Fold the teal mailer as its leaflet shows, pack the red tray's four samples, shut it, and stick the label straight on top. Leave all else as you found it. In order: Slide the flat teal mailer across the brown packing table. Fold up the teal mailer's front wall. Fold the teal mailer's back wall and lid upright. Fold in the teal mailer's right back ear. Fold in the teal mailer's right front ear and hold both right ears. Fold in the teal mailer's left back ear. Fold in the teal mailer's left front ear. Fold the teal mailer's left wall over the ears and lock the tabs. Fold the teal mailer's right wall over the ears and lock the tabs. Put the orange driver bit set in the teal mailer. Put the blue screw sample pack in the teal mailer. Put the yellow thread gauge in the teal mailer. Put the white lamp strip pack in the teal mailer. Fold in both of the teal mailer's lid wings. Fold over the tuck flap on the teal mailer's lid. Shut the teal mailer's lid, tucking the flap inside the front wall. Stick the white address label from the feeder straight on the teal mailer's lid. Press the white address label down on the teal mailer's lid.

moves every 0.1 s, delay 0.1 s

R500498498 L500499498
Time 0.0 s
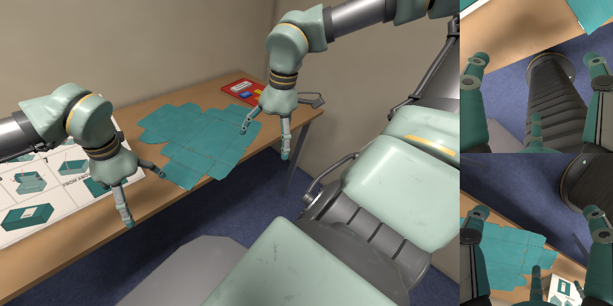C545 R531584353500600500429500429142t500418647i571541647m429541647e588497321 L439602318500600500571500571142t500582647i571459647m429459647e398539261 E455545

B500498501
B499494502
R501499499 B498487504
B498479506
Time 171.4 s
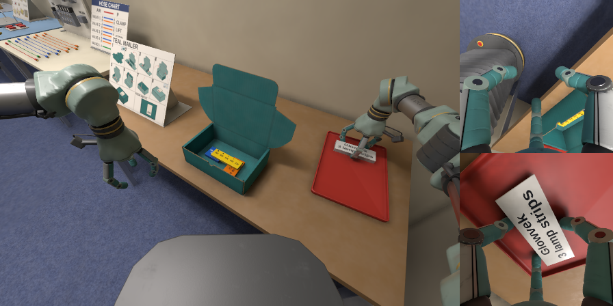C547 R623630377500600500400500498074t500455647i540523646m461522646e608563308 L438602328500600499450501586066t500541646i536479647m465480647e378534292 E499547

Rt500507499i489494499m510494499
Rt500506499
Rt500506499i489494499m508496499
Rm508497499
hold
Rm507499499
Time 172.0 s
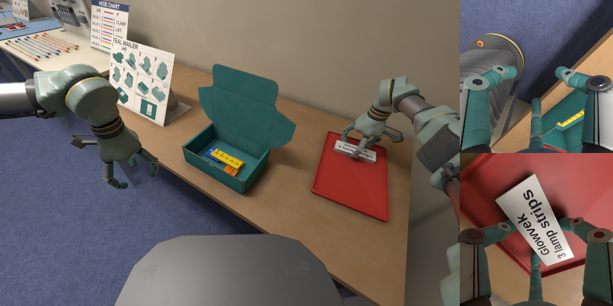C547 R623630377500600500400500498067t500460646i539523646m466518646e608563308 L438602328500600499450501586066t500541646i536479647m465480647e378534292 E499547

R501501498t500503500
R501497498i489493499m507500499
R501491498
R501480498
R500468498m507501499
R499458497i490495498
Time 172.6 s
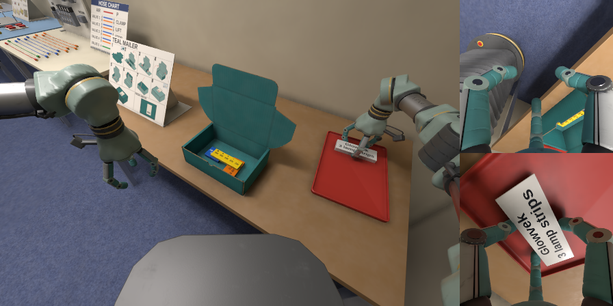C547 R623628377500600500400500498067t500460646i539522646m466518646e609562307 L438602327500600499450501586066t500541646i536479647m465480647e377534291 E499547

R498454497t500502500i490495499m506502500
R499465497m505502500
Ri491495499
Rm504499499
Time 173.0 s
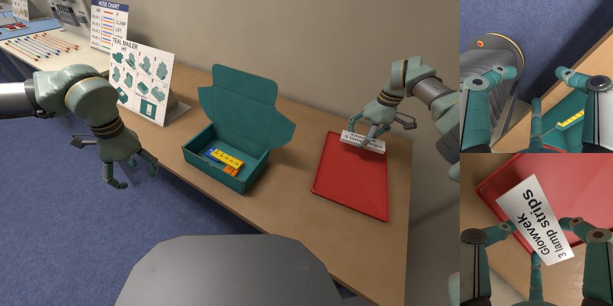C547 R623614377500600500400500498067t500460647i540522647m466519646e611554306 L438602327500600499450501586066t500541646i536479647m465480647e377534292 E499547

Rt500501499i492496499m503499499
Rm502500499
R499498498t500501500i493496499m502501500
R496490495t500503499i490495498m505500499
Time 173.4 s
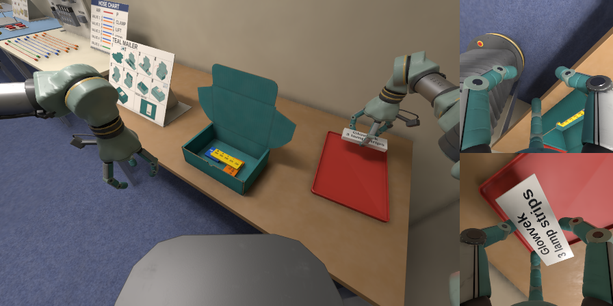C547 R623614377500600500400500498067t500459646i540522647m465518646e611554306 L438602327500600499450501586066t500541646i536479647m465480647e377534291 E499547

R491476489500501500500t500504499i489494498m507499499
R482470480t500505499m508499499
R473476470i489493498
R466487461500501500500
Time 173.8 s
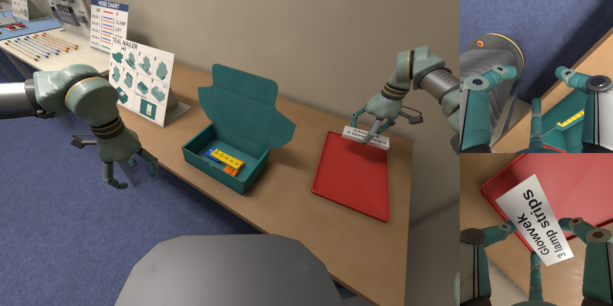C547 R619607373501600500400501498066t500460646i539522647m466518646e618550301 L438602327500600499450501586066t500541646i536479647m465480647e377534291 E499547

R459494454t500503500
R455496450500502501500i490494498m506500499
R452497447t500502500m505501500
R452497446i491495499m504502500
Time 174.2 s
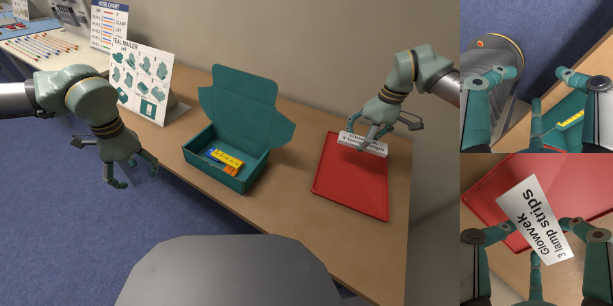C547 R606605359501600501400501500066t500460646i539522647m466518646e627552290 L438602327500600499450501586066t500541646i536479647m465480647e377534292 E499547

R452497446499501501500t500501500i492496499
R452496446i493496499m504502499
R451497446499502501500m503502499
R451497446i493496499
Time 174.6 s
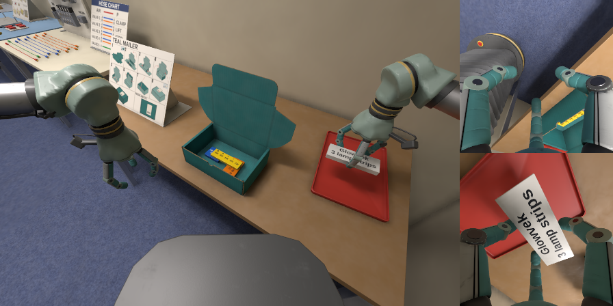C547 R592604344501600501400501501067t500459646i540522647m466518646e631553285 L438602328500600499450501586066t500541646i536479647m465480647e377534292 E499547

R451497447499502501500i492495499m504502500
R452497448t500503499i491494498m506501499
R451497454t500504499i490494498m506500499
R450497463499501500500i489495498m505498499
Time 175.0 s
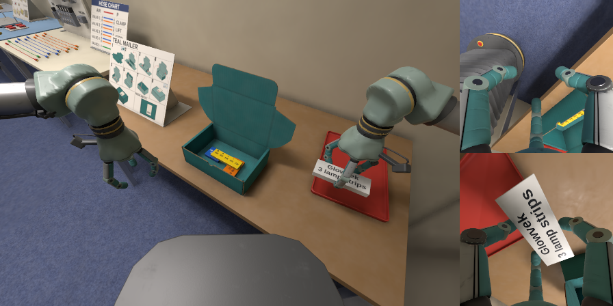C547 R574604325500600501400500503067t500460646i540522647m466518646e631555285 L438602328500600499450501586066t500541646i536479647m465480647e378534292 E499547

R448497483499502500500t500503499
R447497503i490495499
R445498523t500502500m505500500
R444498534500501501500t500503500
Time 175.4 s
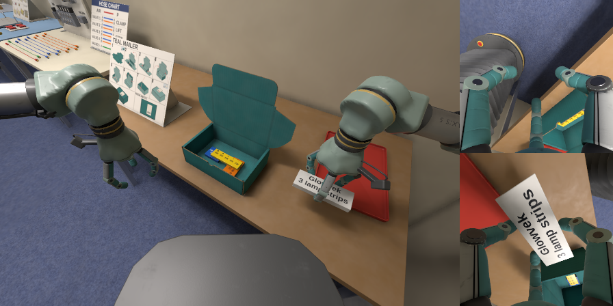C547 R560603319501600500400501505066t500460646i539522647m466517646e624557295 L438602328500600499450501586066t500541646i536479647m465480647e378534292 E499547

R444498540i490494499m507500499
R444498542500502501500
R445498542t500502500i492495499m505501499
R445498542t500501500i493495499m503502500
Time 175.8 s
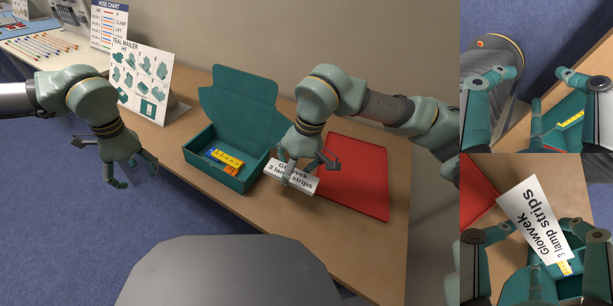C547 R539603333500600499400500506066t500460646i539522647m466517646e602557313 L438602327500600499450501586066t500541646i536479647m465480647e378534292 E499547

R445498542501501500500i494496499m502503500
R445498543501501500500t500500499i495497499
R445498543501502500500
R446498542t500501500i493496499
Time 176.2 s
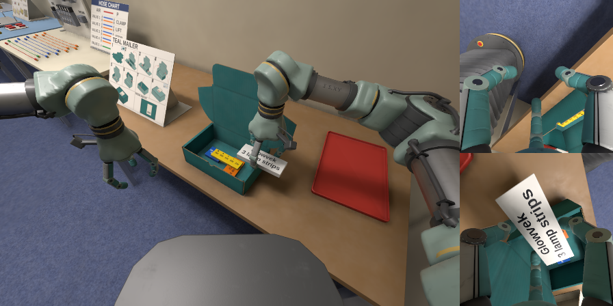C547 R523603346500600499400501507068t500459646i540522647m466518646e587555320 L438602327500600499450501586066t500541646i536479647m465480647e378534291 E499547

R448501540t500504500i489495498m505498499
R453507536501501501500t500505500i488494498m507498499
R465523528i488494498m507498498
R479538518t500503499i490494498m506500499
